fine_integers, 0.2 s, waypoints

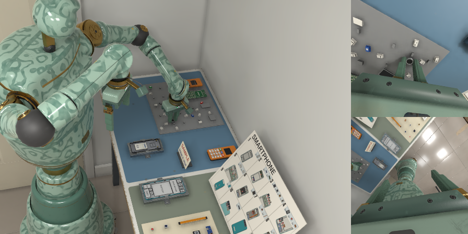R 348 -138 510, 0 0 -100, 0 -100 0, 110. L 378 393 21, -8 7 -99, -67 -74 0, 19. Base. Camera 761 -1052 1465, -18 70 -69, 95 31 7
34755,-13781,50969,31391,18,-77,11000,37756,39312,2146,-28971,11170,1487,1874,0,0,0

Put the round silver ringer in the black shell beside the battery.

34746,-13776,50973,31391,19,-74,11000,37752,38609,3302,-28974,11319,1385,1574,7,30,-2
